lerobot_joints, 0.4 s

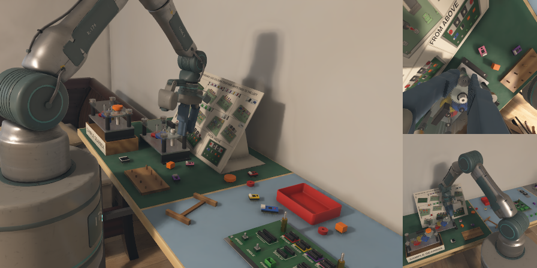R joints -48 42 96 0 51 -89, 397 409 902, -10 -11 -99, -68 -72 15, 22. Torso joints 199. Base. Camera 326 -850 1363, 10 93 -35, 99 -9 5
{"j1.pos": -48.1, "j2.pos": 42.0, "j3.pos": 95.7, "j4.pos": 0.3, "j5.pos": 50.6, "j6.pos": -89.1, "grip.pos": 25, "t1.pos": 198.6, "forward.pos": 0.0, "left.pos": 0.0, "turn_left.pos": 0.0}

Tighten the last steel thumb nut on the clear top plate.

{"j1.pos": -46.3, "j2.pos": 41.0, "j3.pos": 97.6, "j4.pos": 8.8, "j5.pos": 47.0, "j6.pos": -46.3, "grip.pos": 18, "t1.pos": 198.6, "forward.pos": 0.0, "left.pos": 0.1, "turn_left.pos": 0.0}
